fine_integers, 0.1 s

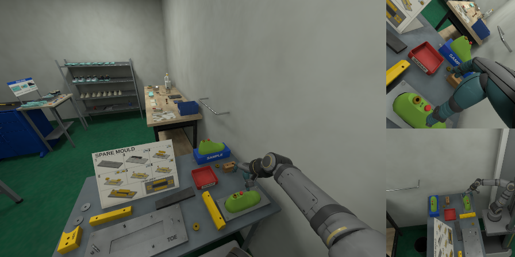R 315 -190 236, -1 0 -100, 100 1 -1, 81, tips 13 -11 103, 18 88 105, 3 89 105. Base. Camera 24 129 721, 82 -27 -51, -32 -95 0
31482,-18966,23596,-22081,-22286,51,8060,1268,-1068,10318,1759,8832,10450,314,8909,10548,0,0,0

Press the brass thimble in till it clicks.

done
